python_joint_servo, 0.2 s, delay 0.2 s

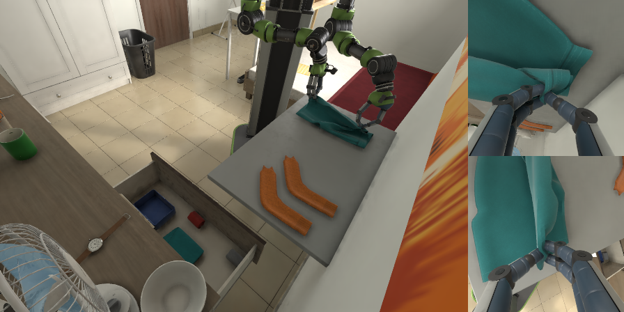R joints -54 -1 100 18 -80 92, 358 130 926, 46 -2 -89, 63 -70 34, 0, tips 0 -10 144, 12 4 147, -12 3 146. L joints 17 -5 100 -7 -51 -126, 531 312 917, 36 -32 -88, 54 84 -8, 0, tips 0 5 144, 12 -10 146, -12 -9 147. Torso joints 766. Base. Camera 1318 -200 1487, -68 -1 -73, -8 99 7
right.servo_j([-0.949, -0.021, 1.748, 0.307, -1.391, 1.606])
right.gripper.move(0.000)
right.move_thumb(0.000, -0.010, 0.144)
right.move_index(0.012, 0.004, 0.147)
right.move_middle(-0.012, 0.003, 0.146)
left.servo_j([0.300, -0.093, 1.739, -0.124, -0.896, -2.205])
left.gripper.move(0.000)
left.move_thumb(0.000, 0.005, 0.144)
left.move_index(0.012, -0.010, 0.146)
left.move_middle(-0.012, -0.009, 0.147)
torso.move(0.766)
base.move(0.000, 0.000, 0.000)

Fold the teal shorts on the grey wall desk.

right.servo_j([-0.991, 0.023, 1.656, 0.301, -1.425, 1.602])
right.move_thumb(0.000, 0.009, 0.134)
right.move_index(0.012, -0.014, 0.137)
right.move_middle(-0.012, -0.013, 0.138)
left.servo_j([0.367, -0.119, 1.702, -0.004, -0.801, -2.264])
left.move_thumb(0.000, -0.015, 0.133)
left.move_index(0.012, 0.005, 0.139)
left.move_middle(-0.012, 0.011, 0.138)
